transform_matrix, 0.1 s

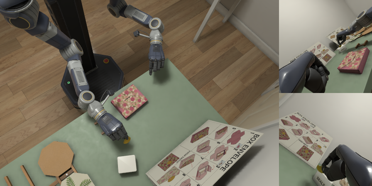R 641 -138 95, 75 12 -66, 65 11 76, 0, tips 14 43 121, 17 51 124, 6 45 63, -10 43 56, -22 42 51. L 453 155 92, 49 -40 -77, -60 48 -64, 0, tips 22 -45 80, 17 -48 125, 6 -43 75, -10 -40 66, -22 -39 60. Base. Camera 753 -239 985, -25 29 -92, 60 80 8
right matrix: -0.159 0.646 0.747 0.641 0.987 0.108 0.116 -0.138 -0.006 0.756 -0.655 0.095; gripper: 0.000; thumb: 0.014 0.043 0.121; index: 0.017 0.051 0.124; middle: 0.006 0.045 0.063; ring: -0.010 0.043 0.056; little: -0.022 0.042 0.051
left matrix: -0.626 -0.603 0.494 0.453 -0.780 0.482 -0.398 0.155 0.002 -0.635 -0.773 0.092; gripper: 0.000; thumb: 0.022 -0.045 0.080; index: 0.017 -0.048 0.125; middle: 0.006 -0.043 0.075; ring: -0.010 -0.040 0.066; little: -0.022 -0.039 0.060
base: 0.000 0.000 0.000

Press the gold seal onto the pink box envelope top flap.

right matrix: -0.185 0.684 0.705 0.601 0.983 0.131 0.130 -0.100 -0.003 0.717 -0.697 0.099; thumb: 0.023 0.065 0.110; index: 0.023 0.027 0.111; ring: -0.011 0.042 0.056; little: -0.021 0.041 0.052
left matrix: -0.666 -0.569 0.483 0.465 -0.746 0.507 -0.432 0.133 0.000 -0.648 -0.762 0.086; thumb: 0.022 -0.045 0.081; middle: 0.007 -0.043 0.075; little: -0.022 -0.038 0.060
